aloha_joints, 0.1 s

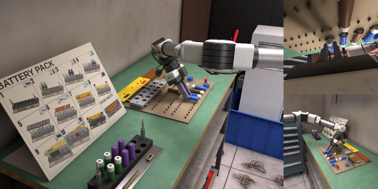R joints -27 94 104 79 59 102 -44, 702 -103 37, -56 6 -82, -11 -99 0, 17. Torso joints 621. Base. Camera 503 918 557, 33 -83 -45, -93 -37 0
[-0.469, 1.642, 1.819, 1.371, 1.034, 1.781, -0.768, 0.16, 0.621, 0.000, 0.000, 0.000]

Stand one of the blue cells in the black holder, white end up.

[-0.475, 1.682, 1.802, 1.379, 0.997, 1.806, -0.775, 0.08, 0.621, 0.000, 0.000, 0.000]
